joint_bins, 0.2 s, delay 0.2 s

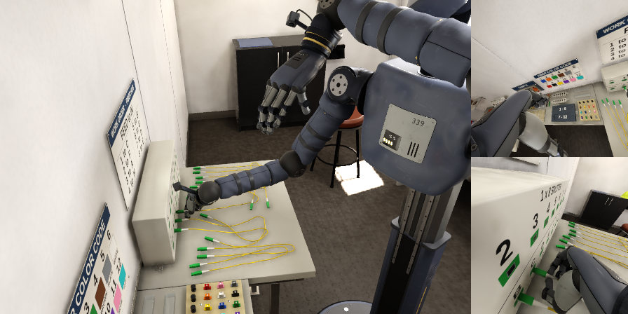R joints 16 20 3 73 -25 -83 120, 518 -528 935, 39 -20 -90, -46 -89 0, 0, tips 17 35 106, 19 55 108, 7 43 74, -10 40 66, -22 39 59. L joints 129 6 -83 94 92 -97 88, 433 -85 1471, 0 0 -100, -100 0 0, 96, tips 15 12 123, 21 -106 124, 4 -106 125, -13 -107 122, -28 -104 102. Torso joints 912. Base. Camera 863 419 1787, -44 -73 -53, -84 54 -5

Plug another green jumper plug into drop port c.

131 128 128 124 128 129 128 0 128 130 128 128 127 129 128 128 126 128 128 126 128 128 127 128 128 128 128 128 128 128 255 128 128 128 128 128 128 128 128 128 128 128 128 128 128 128 128 128 128 128
